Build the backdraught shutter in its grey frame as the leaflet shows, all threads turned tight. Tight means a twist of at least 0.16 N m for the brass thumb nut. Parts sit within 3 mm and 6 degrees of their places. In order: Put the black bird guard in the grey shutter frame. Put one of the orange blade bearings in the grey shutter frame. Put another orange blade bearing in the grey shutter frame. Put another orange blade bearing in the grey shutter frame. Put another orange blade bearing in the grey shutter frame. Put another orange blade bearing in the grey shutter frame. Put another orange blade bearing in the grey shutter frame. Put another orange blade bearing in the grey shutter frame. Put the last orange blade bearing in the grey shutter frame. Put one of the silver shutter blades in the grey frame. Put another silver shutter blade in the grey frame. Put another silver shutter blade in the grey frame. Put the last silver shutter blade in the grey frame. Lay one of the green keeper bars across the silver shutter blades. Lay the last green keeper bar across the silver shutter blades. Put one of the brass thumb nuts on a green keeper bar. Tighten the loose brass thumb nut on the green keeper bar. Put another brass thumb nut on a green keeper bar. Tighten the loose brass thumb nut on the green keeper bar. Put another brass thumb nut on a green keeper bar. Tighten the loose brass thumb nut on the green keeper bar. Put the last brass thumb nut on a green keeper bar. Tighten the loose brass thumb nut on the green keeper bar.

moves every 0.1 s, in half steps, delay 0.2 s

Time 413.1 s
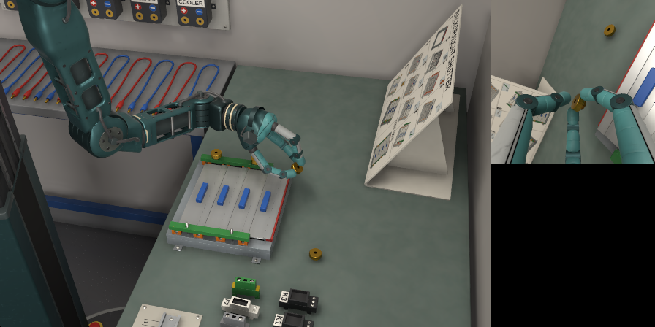C541 R516726505574556464449583524020t500487649i518511652m482511652e421685489

hold
hold
hold
hold
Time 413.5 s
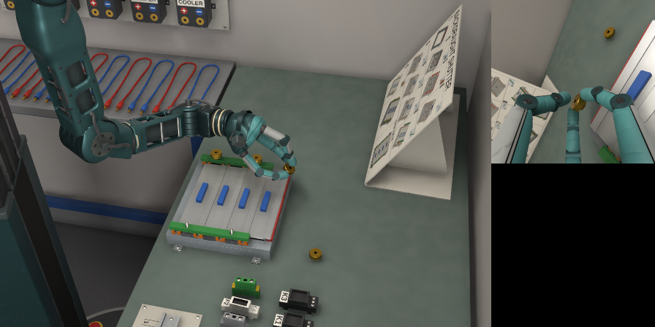C541 R513726505578552465452585521020t500487649i518511652m482511652e417686485

hold
B501500501
B503500502
B504500504
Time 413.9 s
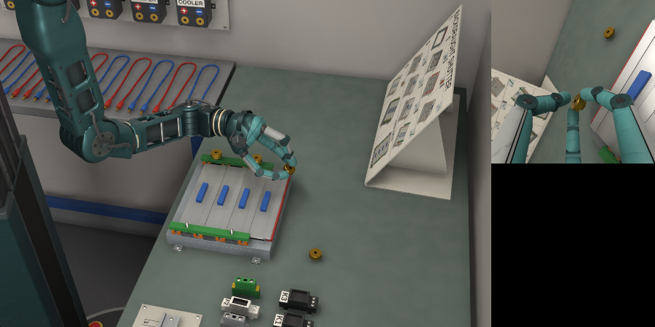C541 R513726505578552465452585521020t500487649i518511652m482511652e417686486

B506500505
B507500506
B508500507
B509500508
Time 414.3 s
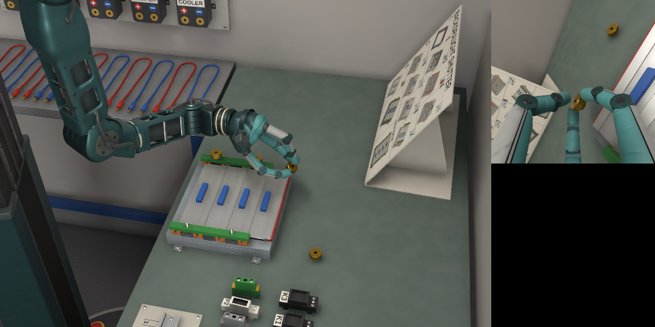C541 R515726507578552466452585520020t500487649i518511652m482511652e419686486

B510500508
B510500508
R500500500 B510500509
B510500509
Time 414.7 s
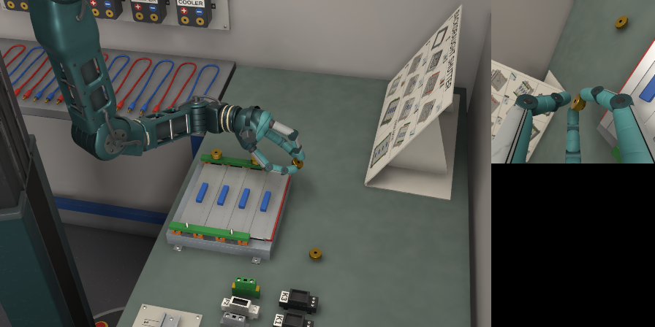C541 R518726510579552468451585519020t500487649i518511652m482511652e422685487

B510500508
B509500508
B508500507
B507500506
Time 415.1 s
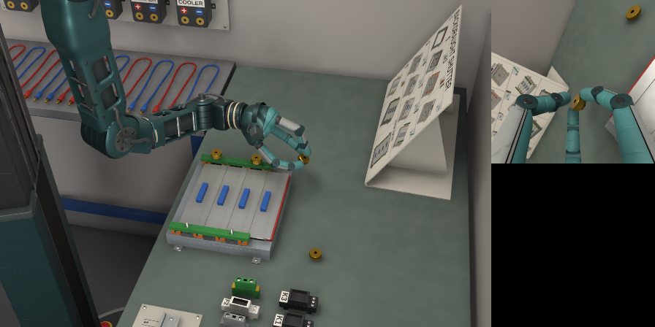C541 R522726513580552470451585518020t500487649i518511652m482511652e426686488

B506500505
B504500504
B503500502
hold
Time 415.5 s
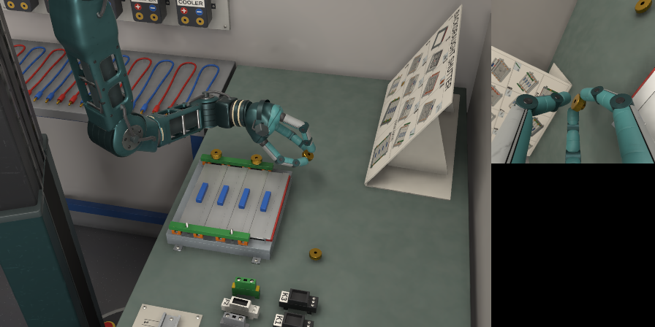C541 R524726516580553471450585517020t500487649i518511652m482511652e429686489

B501500501
B502500502
B504500503
B505500504
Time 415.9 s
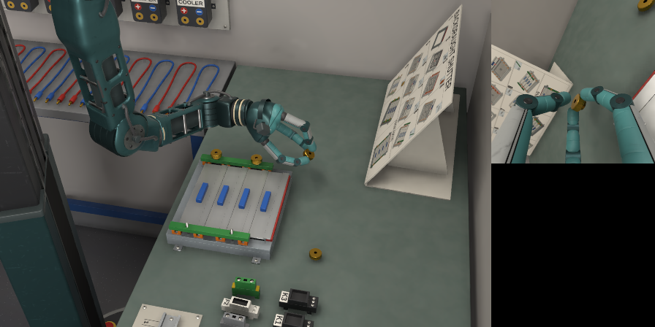C541 R525726517580552472450585517020t500487649i518511652m482511652e430686489

B506500506
B508500507
B509500507
B510500508
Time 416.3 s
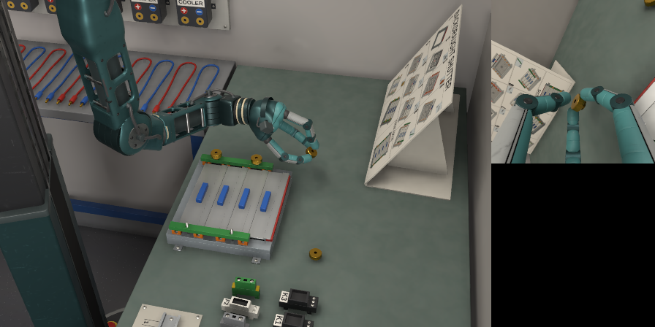C541 R527726519581552473450585516020t500487649i518511652m482511652e432686490

B510500509
B510500509
B510500508
B510500508
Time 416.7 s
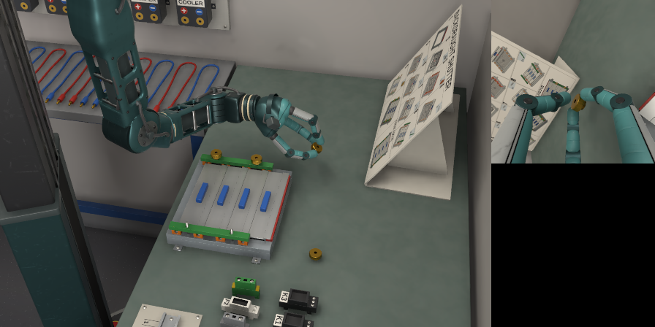C541 R530726523581552475450585515020t500487649i518511652m482511652e436686491

B509500508
B508500507
B507500506
B505500505
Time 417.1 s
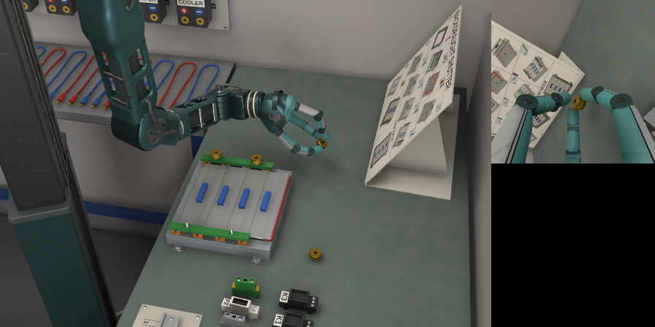C541 R533726526582553477449585514020t500487649i518511652m482511652e440686493

B504500503
B503500502
hold
B502500502
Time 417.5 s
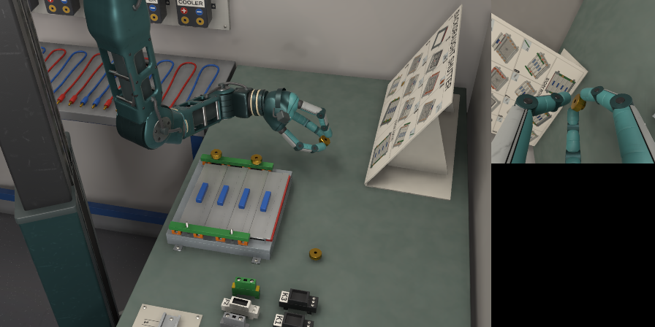C541 R535726528582552478449585513020t500487649i518511652m482511652e442686494

B504500504
B506500505
B506500505
hold
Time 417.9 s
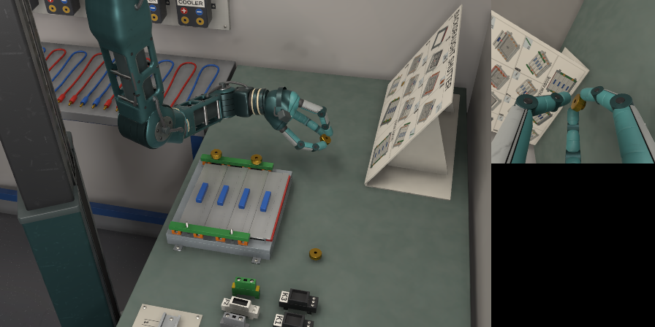C541 R535726530582552479449585512020t500487649i518511652m482511652e443686494

hold
hold
hold
hold
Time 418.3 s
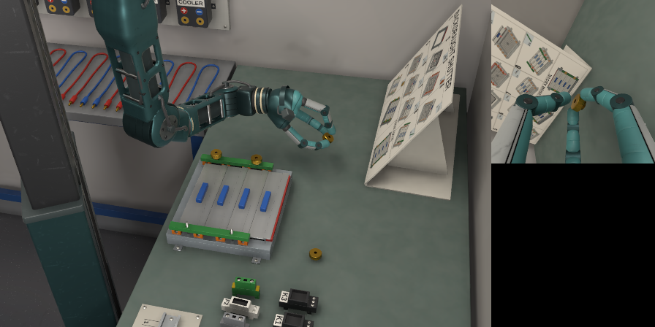C541 R537726531582553479449585512020t500487649i518511652m482511652e445686495

hold
hold
hold
hold
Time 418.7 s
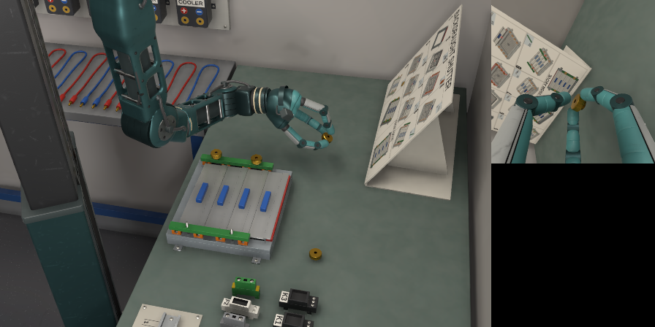C541 R536726531583552479449585512020t500487649i518511652m482511652e445686495

hold
R501518498
R504542498
R507564498
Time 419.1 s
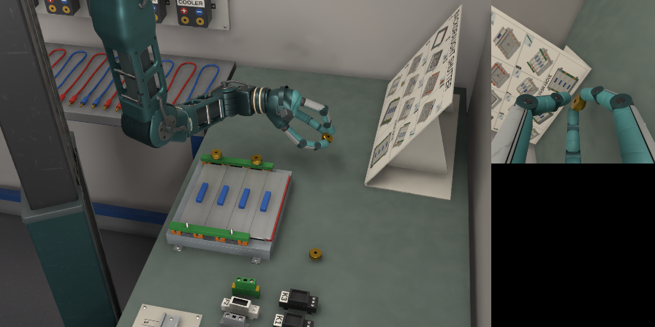C541 R536726531583552479449585512020t500487649i518511652m482511652e445686495

R507574498
R504566498
R500550500
R500532500
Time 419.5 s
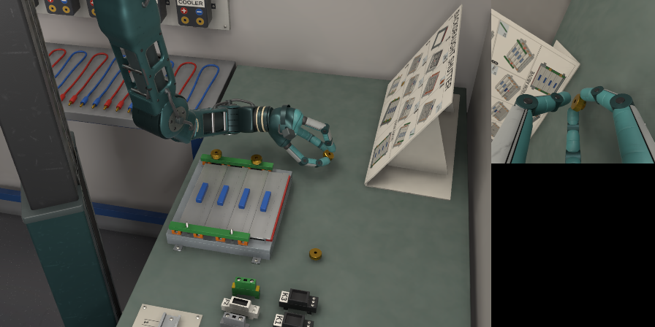C541 R538741530583552479449585512020t500487649i518511652m482511652e449685501

R500518500
R497508500
R493504502
R490502503
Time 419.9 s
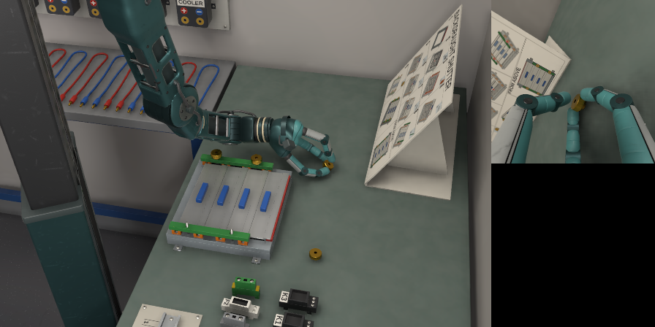C541 R538747530583552479449585512020t500487649i518511652m482511652e454683508

R490502503
R492500501
R494498501
hold
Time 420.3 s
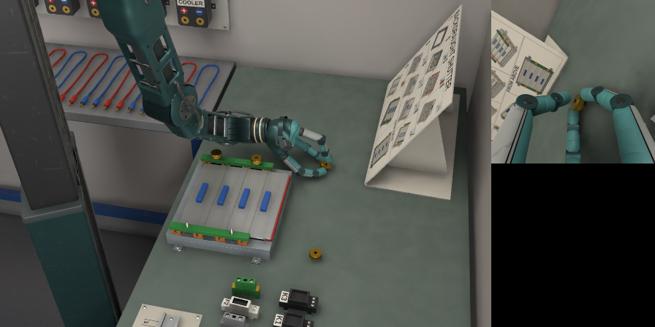C541 R536747531583552479449585512020t500487649i518511652m482511652e454683508

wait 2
Rt500498501i491495496m509495496
Rt500492502i497499498m502499498
Rt500486503i504502500m496503500
Rt500486503i507504501m493504501
Ri507504501m493504501
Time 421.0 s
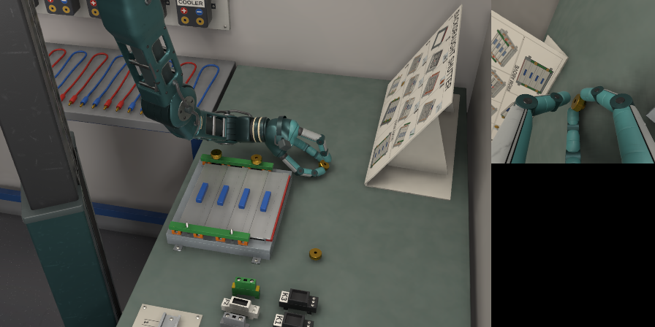C541 R535747531583552479449585512022t500485650i519511652m481511652e453684507

Rm496503501
R498500499t500498500
Ri503502500
hold
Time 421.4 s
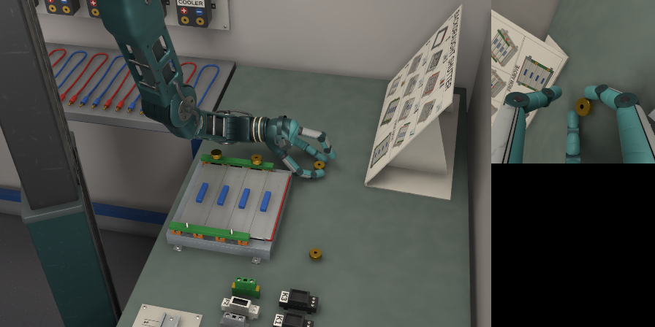C541 R535747531583552479449585512041t500472652i524514652m475515653e453684507

hold
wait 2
R497492498
R497480498
R497468498
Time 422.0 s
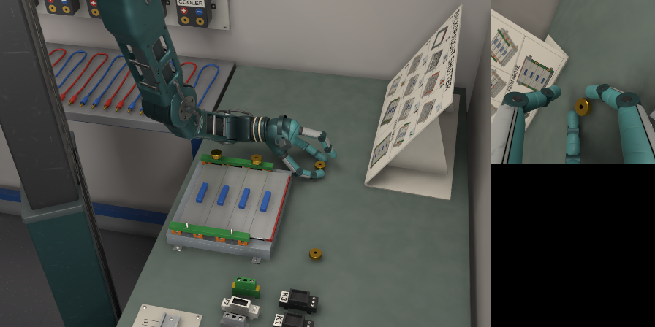C541 R536747531583553479449585512042t500471652i525515652m474515653e453684507

R498458499i499500500
R500458500
R502466501i498499500
R502478501
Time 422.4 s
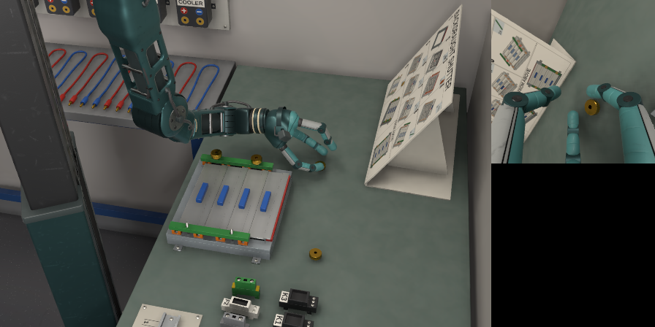C541 R535739531582553479449585512043t500471652i527516652m474515653e449685501

hold
hold
hold
R505496496504506501500t500501500i499499500m502499499
R512492494509514502500t500504499i494497498m507496498
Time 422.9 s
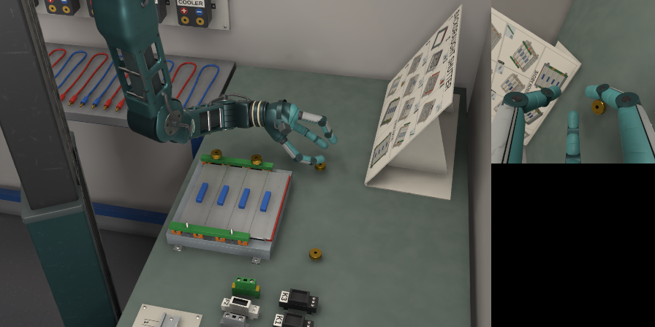C541 R535736531582553479449585512042t500471652i525515652m474515653e447685498

R519488492512520504500t500502500i498499500m502499500
R521486489515526507500i498499499m503498499
R523484490517528508500t500504499i495497498m505497498
R520484490518528509500t500500501i501500500m499501500
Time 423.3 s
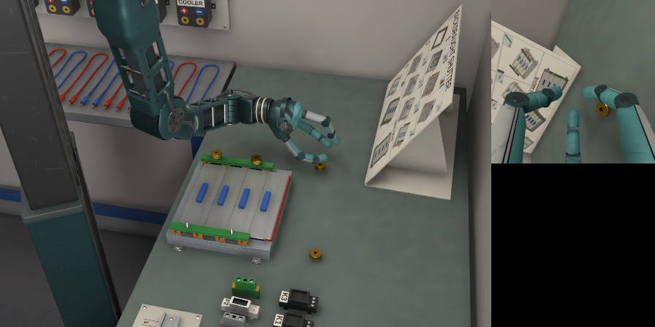C541 R537734529580555475449583521035t500473652i522513652m478513652e449685501

R519486492518528509500i502501501
R516490492520528510500t500498501i503502502
R513492493519526512500m498501501
R511492496519524512500
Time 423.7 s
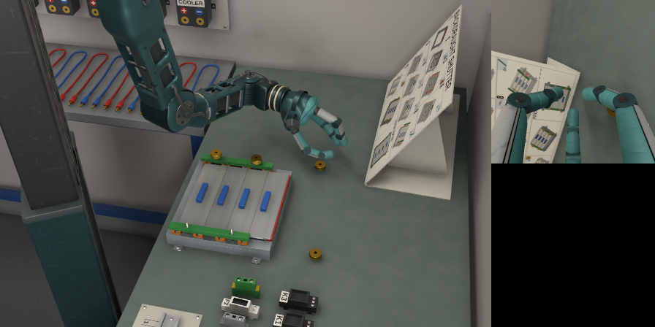C541 R542731527570564467451576543034t500474653i522512651m479512651e454684506

R508492496519524515500
R505496496521524516500
R501498498522522517500
R499498502521520519500
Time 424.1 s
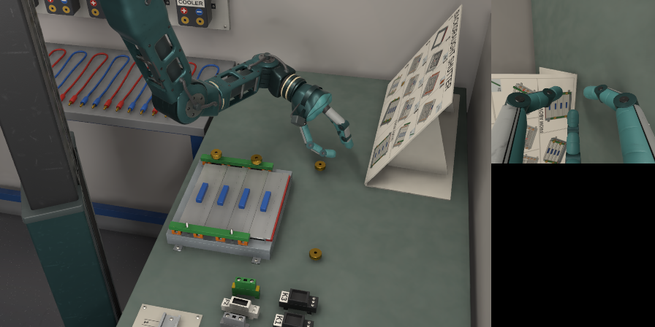C541 R544730526556575466454563562037t500473653i523513653m477513652e459682510

R498496503520518520500
R495498504520518520500
R492498507521516522500
R488498509523514523500
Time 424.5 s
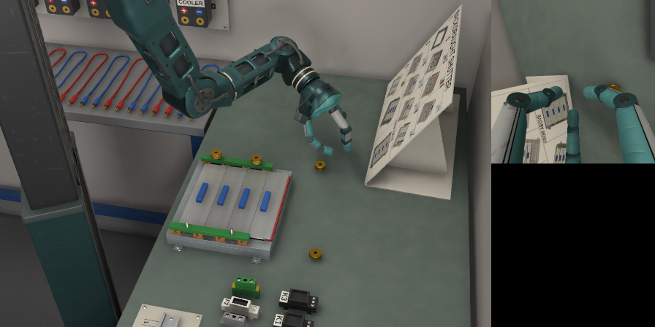C541 R543730526540587471457545578037t500473653i523513653m477513652e464680512

R486498512523512523500
R483500509522512524500
R480500510522510524500
R477498510522508524500
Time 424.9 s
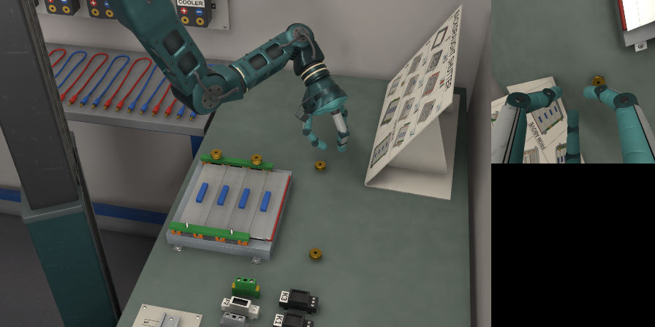C541 R540730528522596483461524589037t500473653i523513653m477513652e469679513

R477500507517504521500
R481500505512502514500
R489500501507502508500
hold
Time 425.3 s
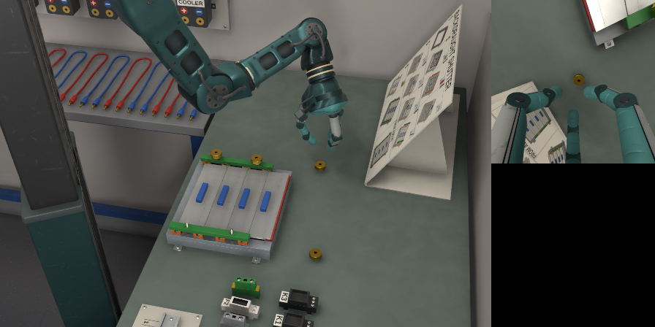C541 R535730531504600497463504593037t500473653i523513653m477513652e472678512

hold
hold
R502524501
R500550503499498502500
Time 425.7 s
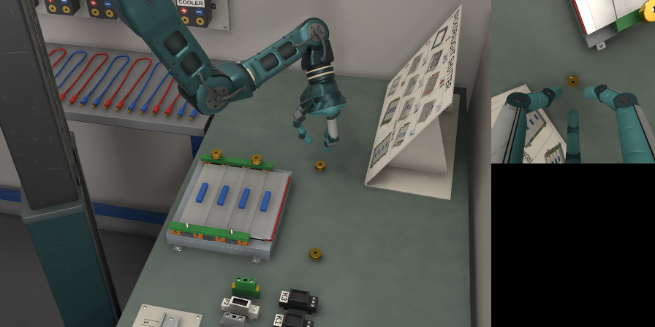C541 R533730531500600500464500593037t500473653i523513653m477513652e472678511

R499568502
R502574501
R500564500
R500544500
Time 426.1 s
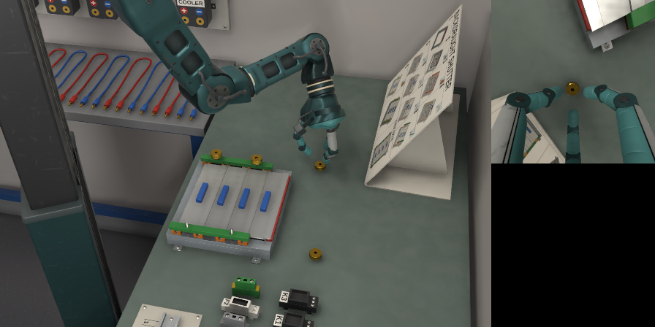C541 R533741531499600499463500593037t500473653i523513653m477513652e472678512

R500520500
R500506500
R500500500
hold
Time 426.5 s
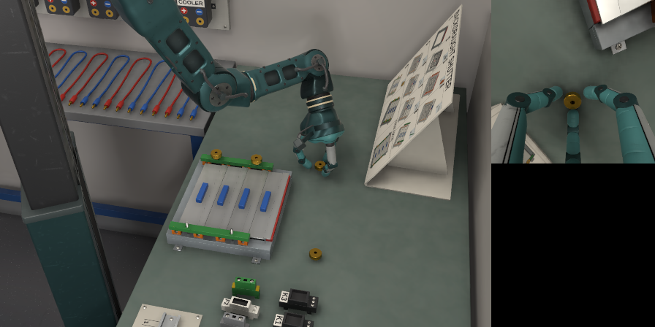C541 R533749532500600500463500593037t500473653i523513653m477513652e473677512

Rt500503500i497498500m502499500
Rt500509500i493496500m507496500
Rt500513500i489494500m510494500
Rt500509500i493496500m508496500
Rt500504498i494496497m506497497
Rt500507495i489494493m510494494
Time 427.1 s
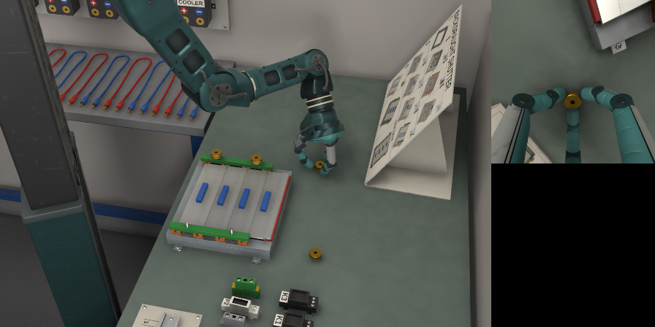C541 R533749532500600500463500593024t500480653i518510653m482511653e473677512

R500498500t500510494i486492492m513492492
R500480500
R500456500
R500430497500498500500
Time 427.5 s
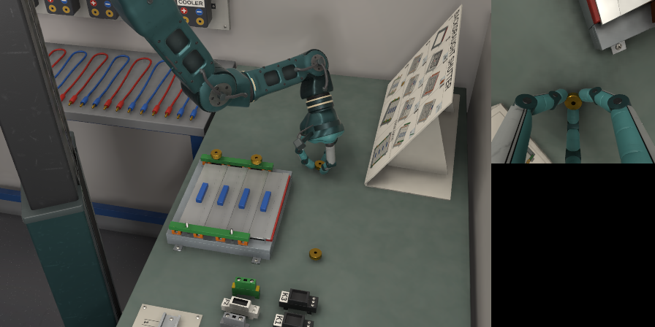C541 R533749532500600500463500593020t500482652i516509652m484509652e473678512

R499416492500494500500
R497436478500482500500
R494464462500472500500
R490484454500466500500
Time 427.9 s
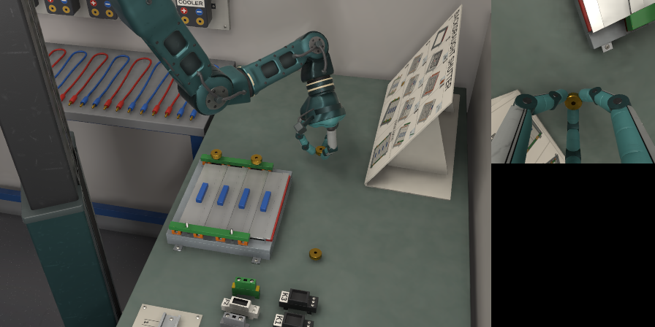C541 R533735531500600500462500592020t500482652i516509652m484509652e471679511

R491492453500464500500
R491496453500464500500
R490498454500466500500
R491498453498466499500
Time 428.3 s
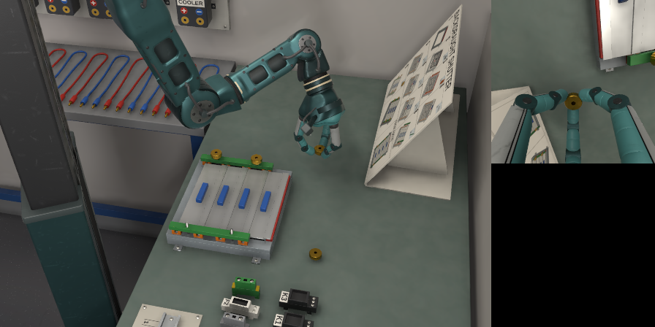C541 R532730522500600500441500580020t500482652i516509652m484509652e464682504

R491496453498464499500
R491496453500464500500
R490498451500466500500
R491498450500466500500
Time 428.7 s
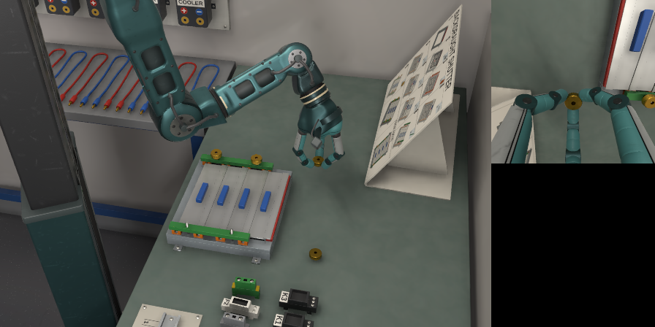C541 R530730511500600500421500562020t500482652i516509652m484509652e456684498

R491496450500464500500
R491496453500466500500
R492496455498468499500
R493496464498474499500
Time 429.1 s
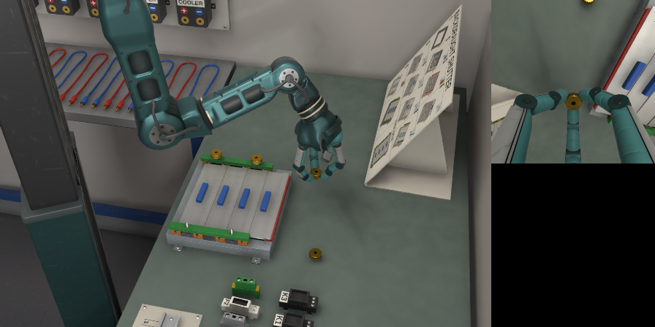C541 R528729501500600500408500539020t500482652i516509652m484509652e449685494

R494498475498484499500
R499498489500492500500
hold
R500500500
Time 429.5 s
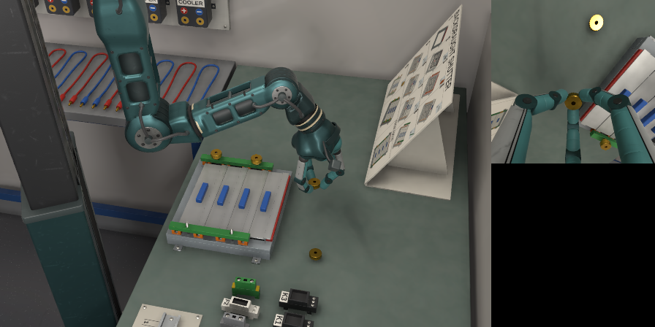C541 R526728493501600500402501521020t500482652i516509652m484509652e445686492

hold
hold
hold
B496500499
B486500494
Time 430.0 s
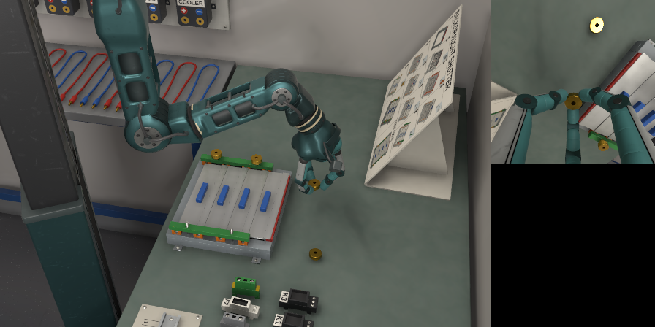C541 R526728492500600500402500520020t500482652i516509652m484509652e445686492

B471500488
B457501481
B448501477
B443501476
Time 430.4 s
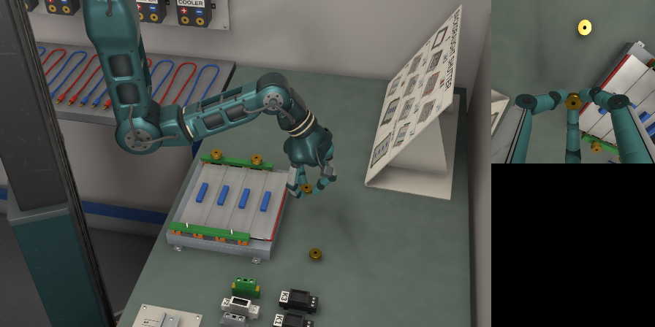C541 R520729489500600500402500522020t500482652i516509652m484509652e439686490

B442501476
B447501477
R506502502t500509496i488492493m512493494 B456501481
R506502501i488492493 B468501487
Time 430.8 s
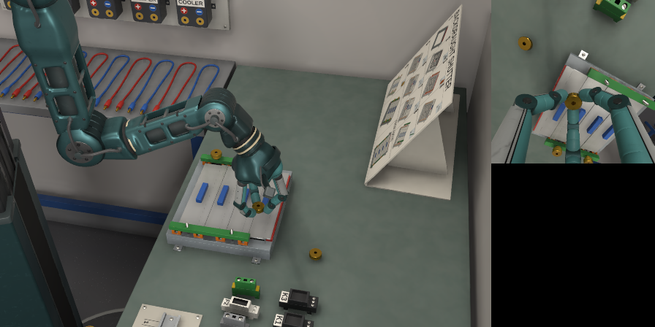C541 R493728475501600500404501529020t500482652i516509652m484509652e416686484

Ri488492493 B482500493
Ri488492494
Ri488492494
Ri488492494
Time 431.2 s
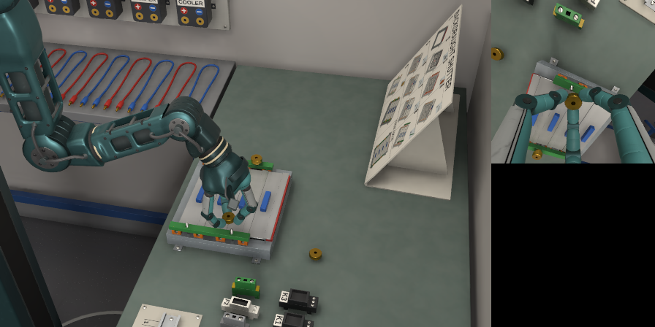C541 R481728469501600500405501533020t500482652i516509652m484509652e401686480

Ri488491493
Ri488491493
Ri488491493
Ri488491493m511492493
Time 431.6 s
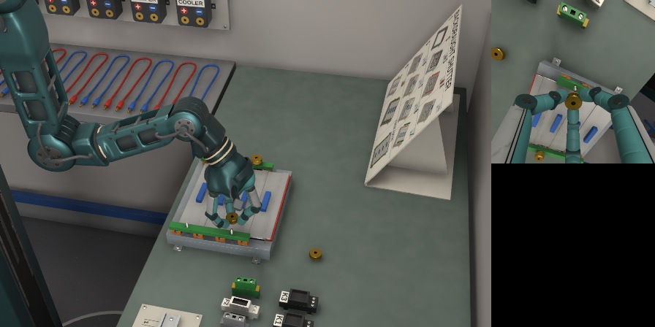C541 R483728470500600500405500532020t500482652i516509652m484509652e401686480

Ri488491493m511492493
Ri488491493m511492493
Ri488491493m511492494
R498504499i488491493m511492494
